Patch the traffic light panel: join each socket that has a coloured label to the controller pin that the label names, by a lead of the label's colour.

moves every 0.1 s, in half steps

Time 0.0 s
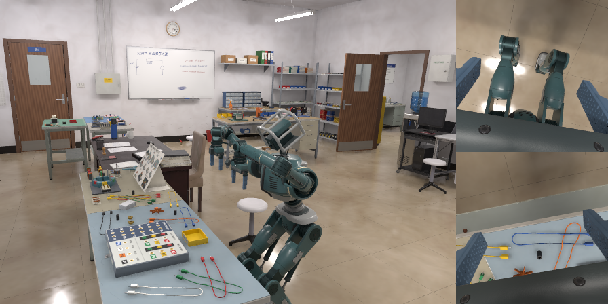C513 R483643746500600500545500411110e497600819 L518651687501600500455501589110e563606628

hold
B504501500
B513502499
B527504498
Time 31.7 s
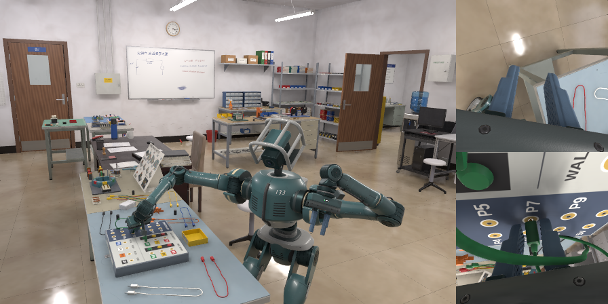C513 R384696640458577549424500435018e435635681 L579636522476590464403476506030e656627550

hold
R499498499
R496490502
R495478506
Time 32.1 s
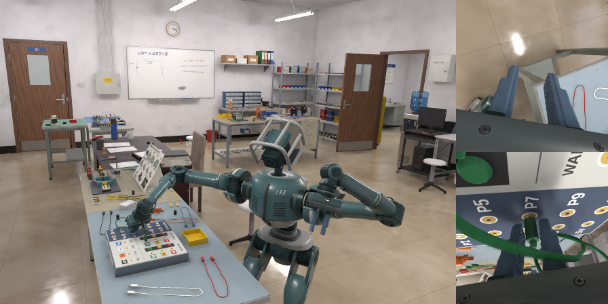C513 R384695640458577548424500435018e436634681 L580635522476590464403476506030e656626550

R495474509
R495476509
R496486504
hold
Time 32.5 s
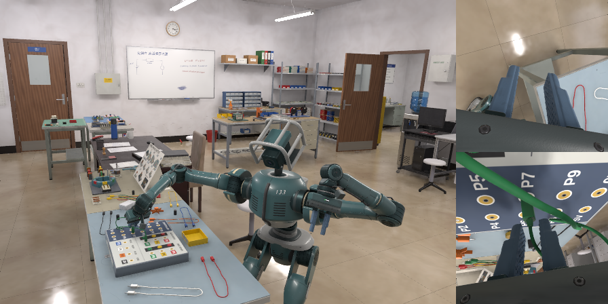C513 R383690642459577548424500435018e436633683 L580635522476590464403476506030e656626550

R500500500
R500500500500500500482
hold
hold
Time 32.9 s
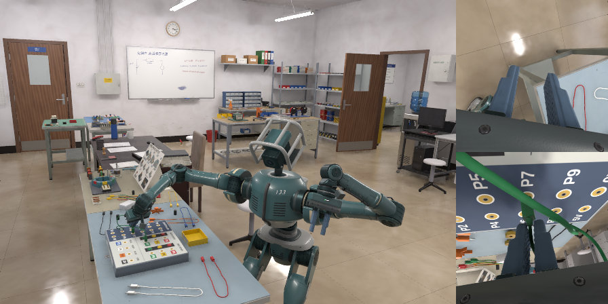C513 R383690642459577548424500435006e436633683 L580635522476590464403476506030e656626550

hold
R500502500
R499508501
R499514501
R499520504
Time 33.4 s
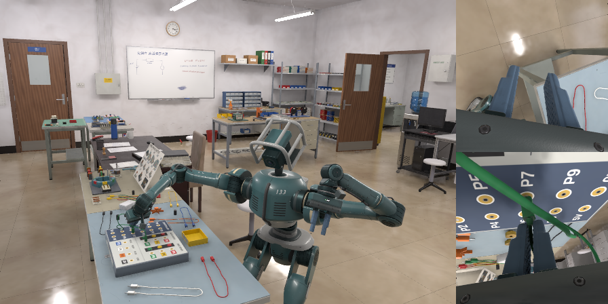C513 R383690642458577548424499435005e436633683 L580635522475590464403476506030e656626550

R497526506
R499532507
R497540509
R496544510
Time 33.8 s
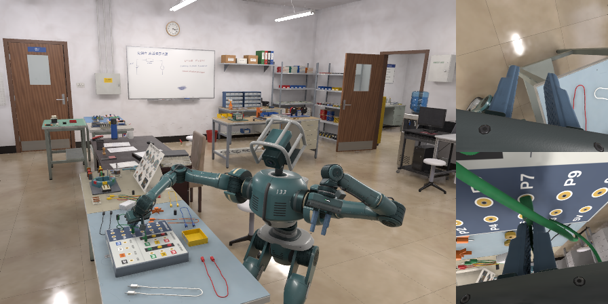C513 R383691642457576548424498435005e436634683 L580636522475590464403476506030e656626550

R500542508
hold
R500542508
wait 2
R501524501
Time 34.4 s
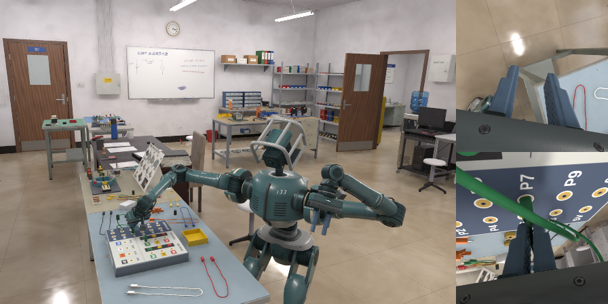C513 R383691642456576548424497435005e436634683 L581636522475590464403476506030e656626550

R503510497
R504502496
R504498496
hold
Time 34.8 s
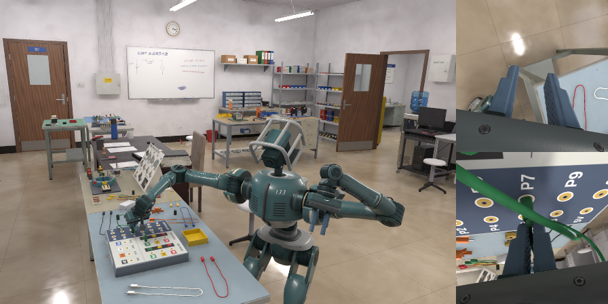C513 R383692642458577548424500435005e436634683 L580635522476590464403476506030e656627550

hold
R500500500500500500500
hold
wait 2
R501500499500500500516
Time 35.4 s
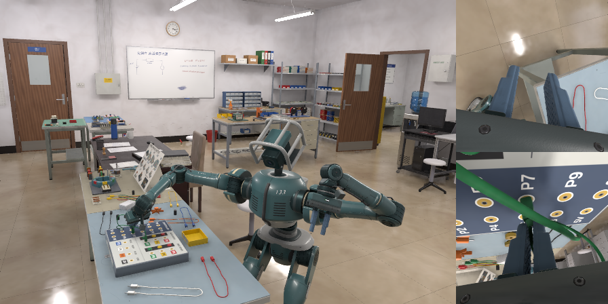C513 R383692642458577548424500435005e436634683 L580635522476590464403476506030e656626550

hold
R500500500
hold
R504494496
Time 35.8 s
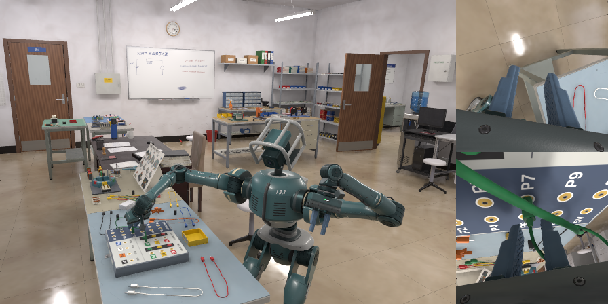C513 R383691642458577548424500435021e436634683 L580635522476590464403476506030e656626550

R512478484
R521458465499500501509
R530440441495504506500
R533438424491512513500
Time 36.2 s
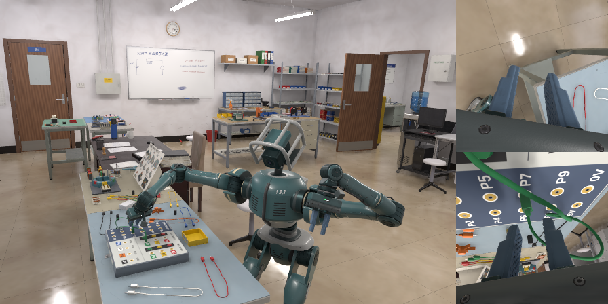C513 R387683635457577547423497436030e436631679 L580635522476590464403476506030e656626550

R528450414485520522500
R525468414481526529500
R522480417476528532500
R521488419472530534500
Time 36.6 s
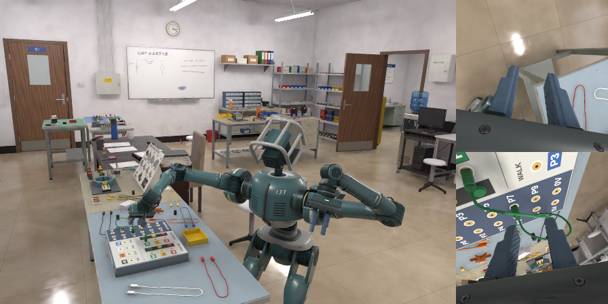C513 R393675617450574545417473452030e436627665 L580636522476590464403476506030e656626550

R520494423469530534500
R520496426467528532500
R519498430466528531500
R517498431464528530500
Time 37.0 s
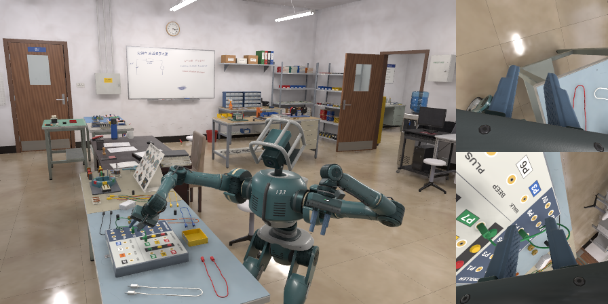C513 R397674601442572538419445480030e438627654 L580635522476590464403476506030e656626550

R517500431463528531500
R517500431460526528500
R519500433459526527500e515500457
R517500434457526526500
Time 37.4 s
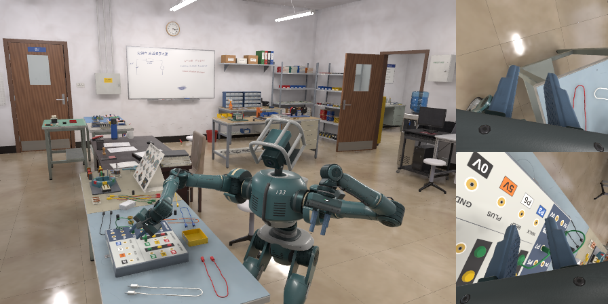C513 R401674586434569531432428514030e441628644 L580636522476590464403476506030e656627550

R519500433454526523500
R519502433454526520500
R517504431453526519500
R517504429451526517500
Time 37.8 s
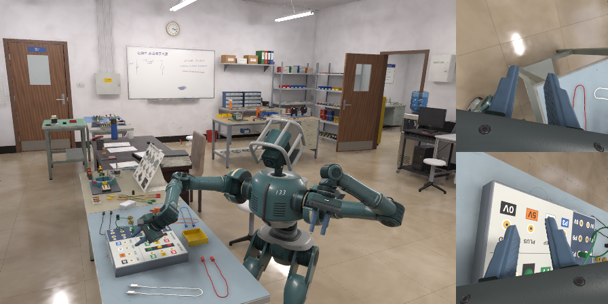C513 R405674572428566521450430550030e445630635 L580635522476590464403476506030e656627550

R519506430450524516500
R520508428450524513500
R520512426449524510500
R520520423449524508500
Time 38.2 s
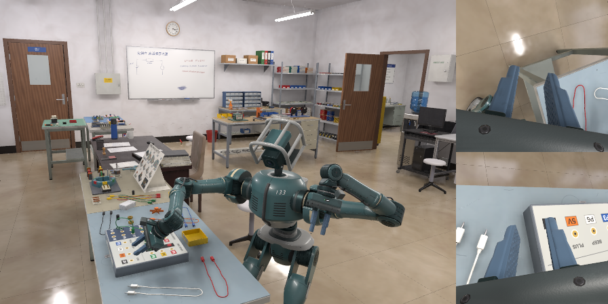C513 R409676556425565510468451581030e450634626 L580635522476590464403476506030e656627550

R520532426449522505500
R517546429449522505500
R512564437452520502500
R505580450457518499500
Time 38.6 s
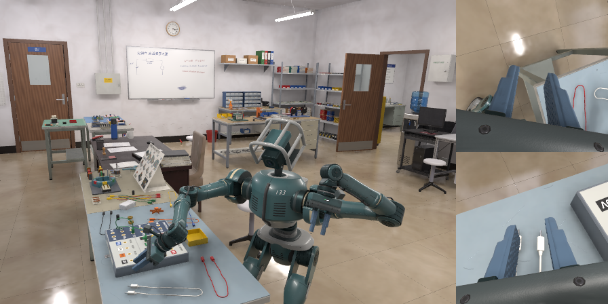C513 R413683542423564500482479596030e457642617 L580635522476590464403476506030e656627550

R493584469467514497500
R488576483479510499500
R488558495
R493536499497500500500
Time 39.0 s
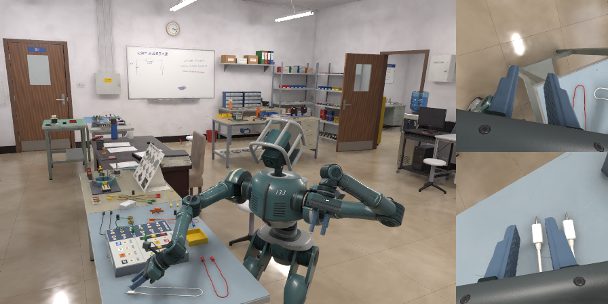C513 R412701536424564493491500600030e461652614 L580636522476590464403476506030e656627550

R494514500
R500504500
hold
hold
R493510502500510500500
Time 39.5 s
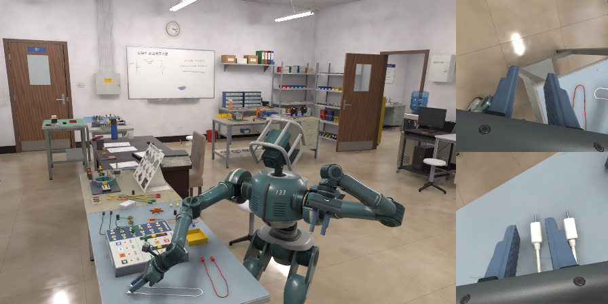C513 R411703536424564493491500600030e461653614 L580636522476590464403476506030e656627550

R487522502501518501500
R494528500
R499526501500504500500
R499520501
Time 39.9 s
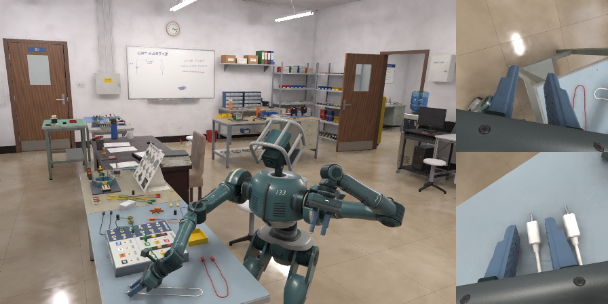C513 R410708537423564499499500600030e468657609 L580636522476590464403476506030e656627550

R500514500
R500510500
hold
hold
R501510499501500499470
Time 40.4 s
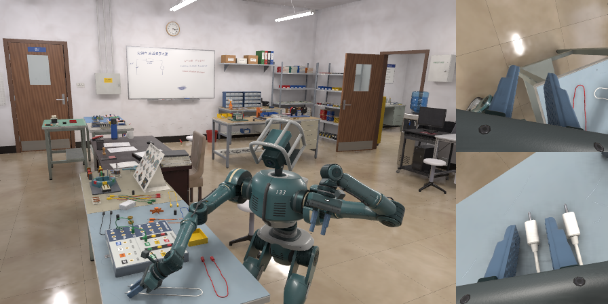C513 R409709537423564499499500600030e469657608 L580635522476590464403476506030e656627550

hold
hold
R499510504500500497500
R499510504
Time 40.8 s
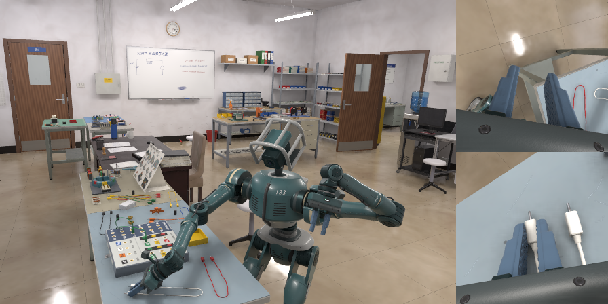C513 R410709536423564499499500600012e469657608 L580636522476590464403476506030e656627550

hold
R499498504
R499478504
R500442503503496500500
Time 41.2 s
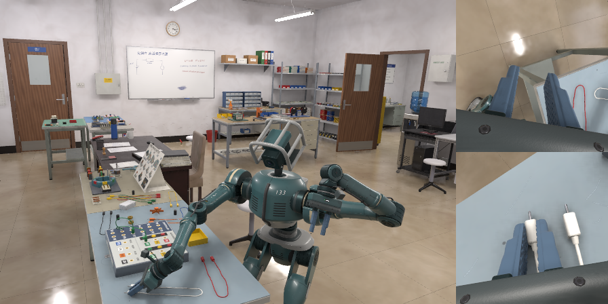C513 R409707537423564499499500600012e468656609 L580636522476590464403476506030e656627550

R506408503506490500500
R507390504508484500500
R510382507511478500500
R513380507514474499500
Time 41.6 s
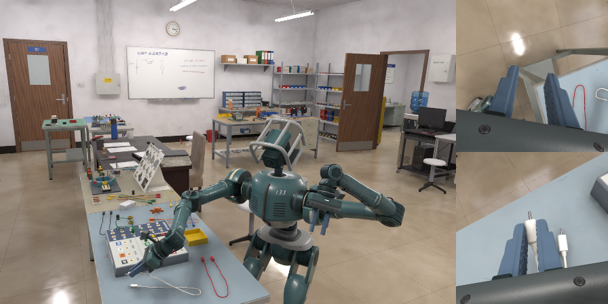C513 R411685537424564494488494599012e458643615 L580636522476590464403476506030e656627550

R514382505516470501500
R514386505519466504500
R514390508519464506500
R514392508520462508500
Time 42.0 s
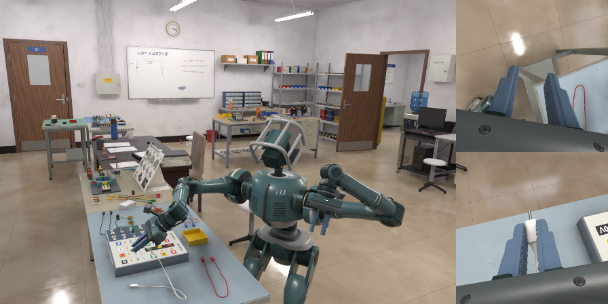C513 R414660539425564484464481592012e453630623 L580636522476590464403476506030e656627550

R513394507522462512500
R514398505523462513500
R514402505525462515500
R512404505526462516500
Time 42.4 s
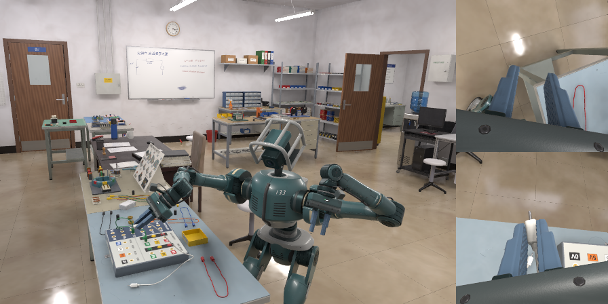C513 R417638540425561473443462573012e452619628 L580636522476590464403476506030e656627550

R512406505528462517500
R512408505529464519500
R510410510529468519500
R506416517532470519500
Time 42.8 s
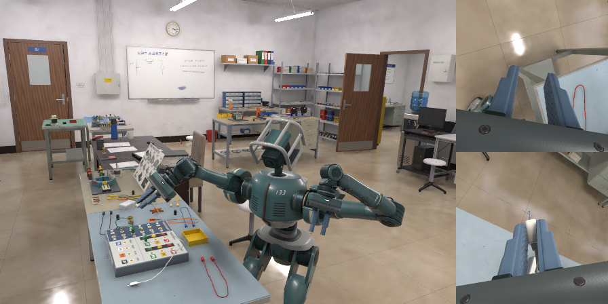C513 R420618542425557466434441547012e455610632 L580636522476590464403476506030e656627550

R498424531535470519500
R485450549539472517500
R470490568542474517500
R463530572543474515500e463502566
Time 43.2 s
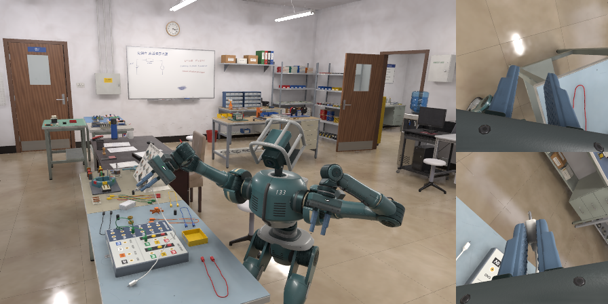C513 R417608552425557466436424514012e453605639 L580636522476590464403476506030e656627550

R460554569546476512500
R463564561548478510500
R464568557550478508500
R464568557551480504500
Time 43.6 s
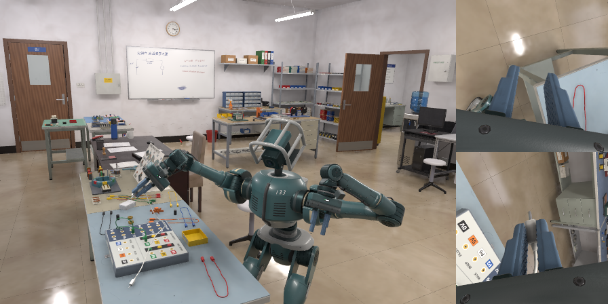C513 R409621565425561474444421476012e446608651 L580636522476590464403476506030e656627550

R464568557551482501500
R464568557551482498500
R464568557551480498500
R464568557551480495500
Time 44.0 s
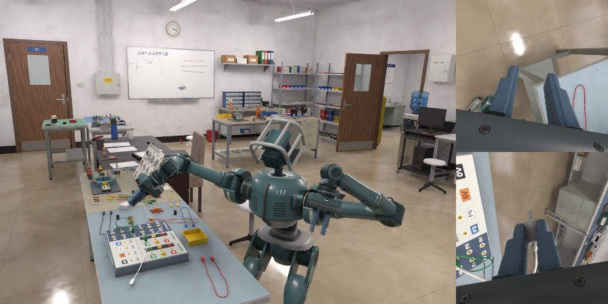C513 R401635577428568488450437441012e442613658 L580636522476590464403476506030e656627550

R465572558548482493500
R465574558546482491500
R467576559546482488500
R471582561546482488500
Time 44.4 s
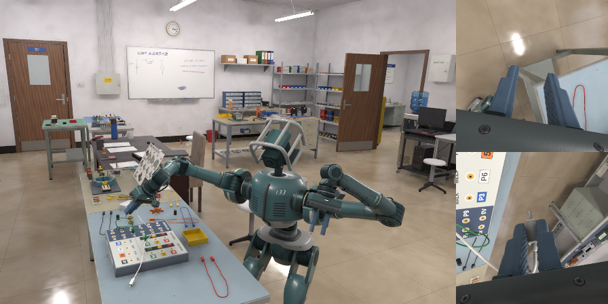C513 R393651590433574504457466417012e440618662 L580636522476590464403476506030e656627550

R474588560542484487500
R478596556538484486500e491524513
R483604547533486487500
R491604533524490492500
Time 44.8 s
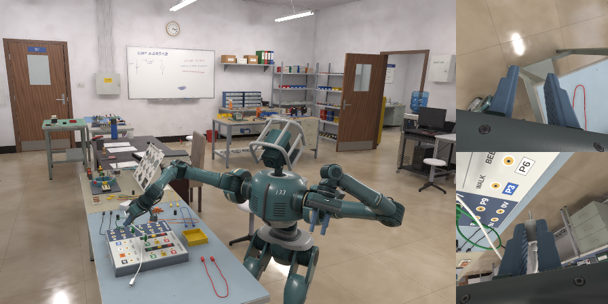C513 R388672602439577519465495406012e437624665 L580635522476590464403476506030e656627550

R496600519
R499580507501500499500
R499556501
R500530500
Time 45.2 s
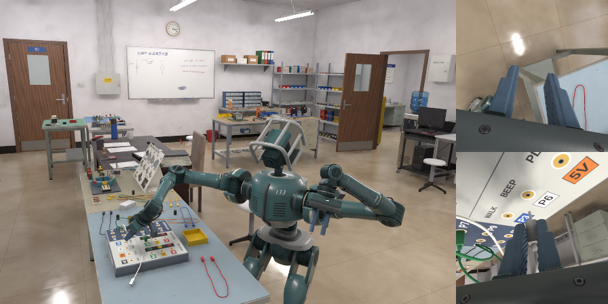C513 R388689604440577521467500406012e436630664 L580636522476590464403476506030e656627550

R500512500
R500502500
hold
hold
R501506499
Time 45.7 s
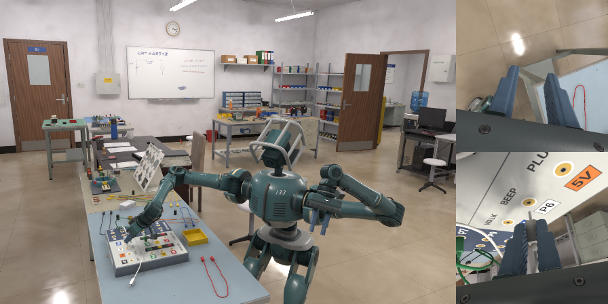C513 R388691604440577521467500406012e436631664 L580636522476590464403476506030e656627550

R500514497
R499514499
R499510499
R500506500
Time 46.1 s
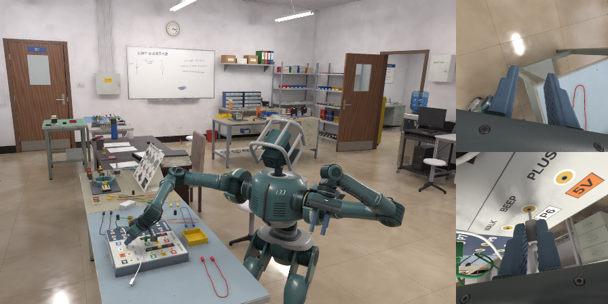C513 R388693604440577521467500406012e436632663 L580636522476590464403476506030e656627550

R500508500
R500512500
R500512500
hold
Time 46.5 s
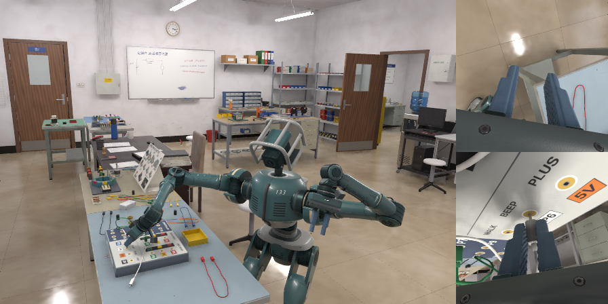C513 R388695604439577521467500406012e436632663 L580635522476590464403476506030e656627550

hold
hold
R500512500
R500518500
R500520500
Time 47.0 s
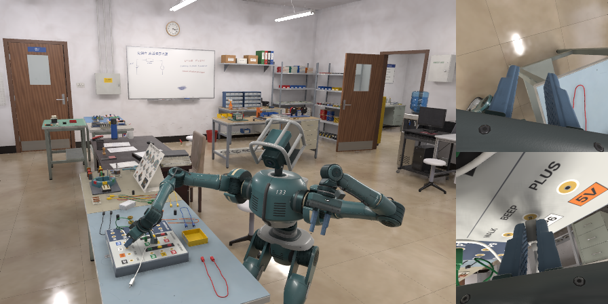C513 R388696604439577521467500406012e436633663 L580636522476590464403476506030e656627550

R500522500
R501528501
R500530503
hold
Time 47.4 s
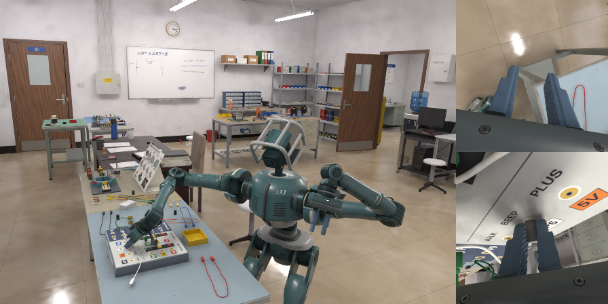C513 R388697604438576521467500406012e436633662 L580635522475590464403476506030e656627550

hold
hold
R500516500
R500508500
R500500500
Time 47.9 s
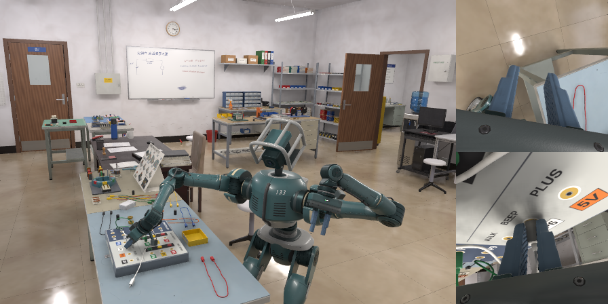C513 R388697604439576521467500406012e436633662 L580636522476590464403476506030e656627550

R500496500
hold
R501494499
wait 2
R500500500
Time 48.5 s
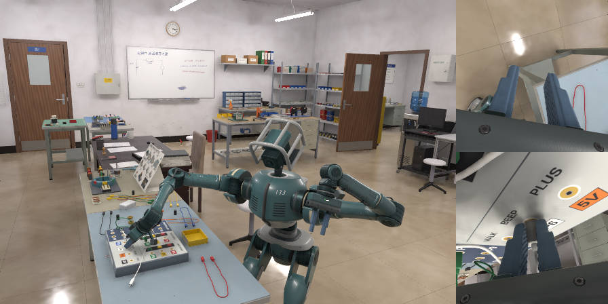C513 R387697604440577521467500406012e436633663 L580635522476590464403476506030e656627550

hold
hold
hold
R500500500500500500510
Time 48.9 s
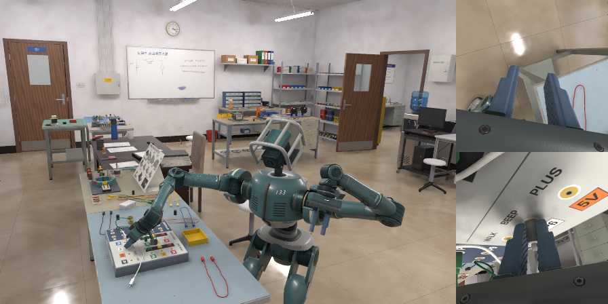C513 R387697604440577521467500406012e436633663 L580635522476590464403476506030e656627550

R500500500500500500509
hold
hold
R506492500
R517474494
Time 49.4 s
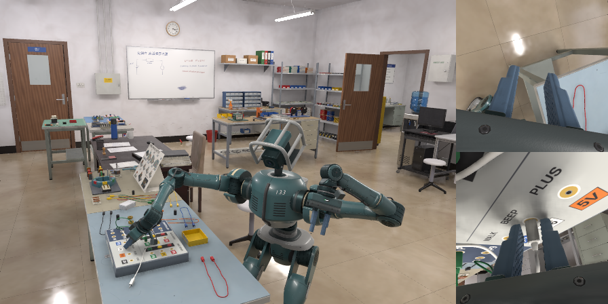C513 R388697604440577521467500406021e436633663 L580636522476590464403476506030e656627550

R528452485497502500509
R534426472490504499500
R532414459480512495500
R526424445467520491500
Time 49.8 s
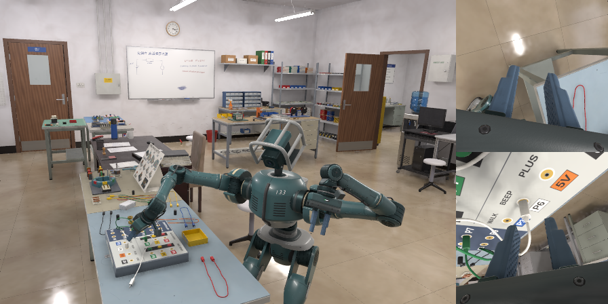C513 R394682598442579517463493407030e437628662 L580635522476590464403476506030e656627550

R520446437457528490500
R520468434453532489500
R519484436451534485500
R517492437453534483500
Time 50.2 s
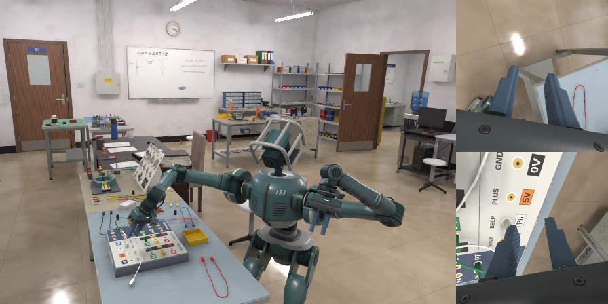C513 R399674585452588501442469425030e437627658 L580636522476590464403476506030e656627550

R518498440454534482500
R518500440455536480500
R516504441457538479500
R518506443458538478500
